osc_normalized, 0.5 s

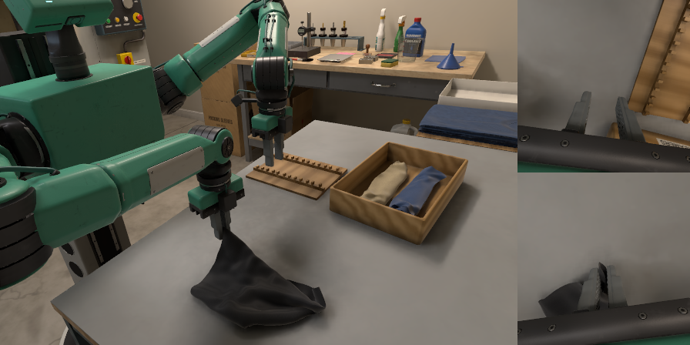R 451 -24 52, 1 0 -100, 29 96 0, 10. L 480 183 142, 0 -1 -100, 11 99 -1, 33. Base. Camera 830 -488 514, -45 76 -48, 87 48 -6

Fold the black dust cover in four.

[-0.006, -0.061, 0.116, 0.000, 0.007, 0.053, 0.89, 0.000, 0.000, 0.000, 0.000, 0.000, 0.000, 0.39, 0.000, 0.000, 0.000]
